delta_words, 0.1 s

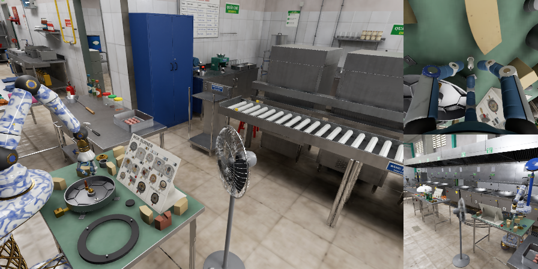R -639 815 1125, 3 100 -2, 81 -1 59, 31, tips 0 -23 146, 20 11 146, -20 12 146. Base. Camera 880, 1 44 90, 100 -3 0

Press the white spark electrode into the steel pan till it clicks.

R down 23 near 1 tipaway 0 close 3t500502500i498499500m502499500
